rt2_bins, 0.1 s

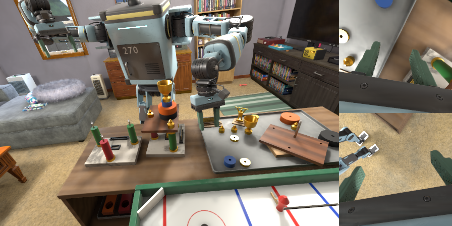R 361 -266 1200, 13 22 -97, 88 -47 1, 110. L 511 419 933, 19 10 -98, 47 -88 0, 50. Base. Camera 1020 423 1301, -82 -25 -52, -23 97 -10

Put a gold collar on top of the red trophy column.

0 128 128 128 128 128 128 0 119 141 118 128 128 137 139 128 128 128
